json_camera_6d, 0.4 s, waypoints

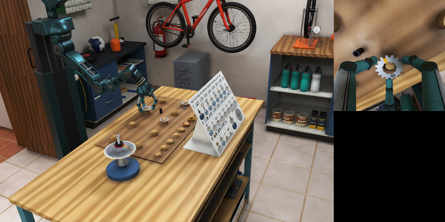R -122 -19 1848, 7 89 45, -99 1 13, 63, tips 0 -40 152, 35 20 152, -35 20 152. Base. Camera 849, -7 -89 -45
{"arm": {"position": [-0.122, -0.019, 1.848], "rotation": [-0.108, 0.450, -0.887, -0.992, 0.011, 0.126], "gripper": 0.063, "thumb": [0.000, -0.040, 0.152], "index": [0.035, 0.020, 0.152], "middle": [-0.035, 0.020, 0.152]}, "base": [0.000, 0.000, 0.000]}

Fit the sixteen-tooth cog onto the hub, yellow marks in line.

{"arm": {"position": [-0.094, -0.107, 1.818], "rotation": [0.344, 0.399, -0.850, -0.936, 0.213, -0.280], "gripper": 0.048, "thumb": [0.000, -0.036, 0.151], "index": [0.031, 0.018, 0.151], "middle": [-0.030, 0.018, 0.151]}, "base": [0.000, 0.000, 0.000]}
